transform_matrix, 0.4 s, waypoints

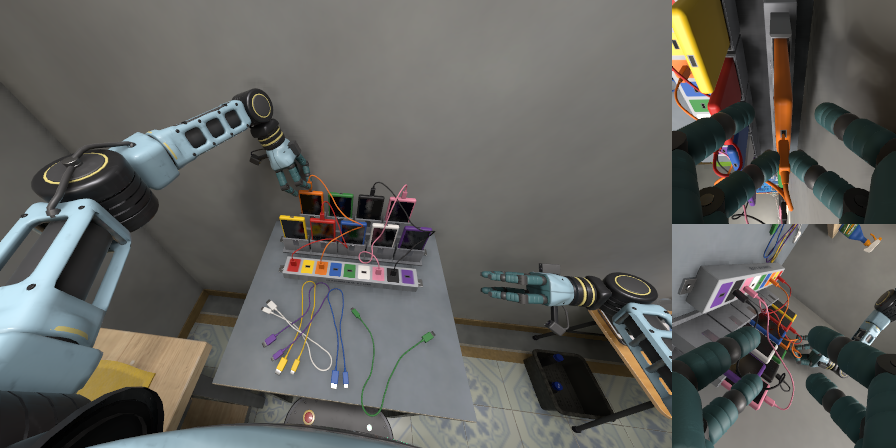R 411 -311 149, 9 97 -21, -58 22 78, 30, tips 19 -23 131, 19 23 131, -19 23 131, -19 -23 131. L 620 167 222, 4 -39 -92, 100 1 4, 38, tips 19 27 131, 19 -27 131, -19 -9 130, -19 10 130. Base. Camera 132 9 619, 66 8 -75, 13 -99 0
right matrix: -0.810 -0.580 0.090 0.411 -0.049 0.219 0.974 -0.311 -0.585 0.784 -0.206 0.149; gripper: 0.030; thumb: 0.019 -0.023 0.131; index: 0.019 0.023 0.131; middle: -0.019 0.023 0.131; ring: -0.019 -0.023 0.131
left matrix: 0.008 0.999 0.038 0.620 0.922 0.008 -0.386 0.167 -0.386 0.038 -0.922 0.222; gripper: 0.038; thumb: 0.019 0.027 0.131; index: 0.019 -0.027 0.131; middle: -0.019 -0.009 0.130; ring: -0.019 0.010 0.130
base: 0.000 0.000 0.000

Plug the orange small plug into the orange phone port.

right matrix: -0.810 -0.578 0.096 0.411 -0.041 0.218 0.975 -0.311 -0.585 0.786 -0.201 0.148; middle: -0.019 0.024 0.131; ring: -0.019 -0.024 0.131
left matrix: 0.008 0.999 0.038 0.620 0.923 0.007 -0.385 0.167 -0.385 0.038 -0.922 0.214; middle: -0.019 0.010 0.120; ring: -0.019 -0.010 0.120
